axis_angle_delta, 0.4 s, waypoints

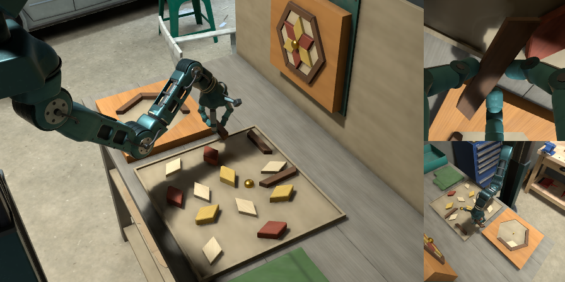R 587 182 92, 1 0 -100, -100 0 -1, 28, tips 0 -26 152, 18 10 151, -18 10 151. Base. Camera 43 -1060 1098, 31 72 -62, 90 -43 -6

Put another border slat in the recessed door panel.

position: -8.4 8.8 0.0; rotation: 0.01 0.39 -0.92 1.2; gripper: 1.4; thumb: 0.0 0.8 -0.3; index: -0.2 -0.5 -0.2; middle: 0.2 -0.4 -0.2
base: 0.0 0.0 0.0
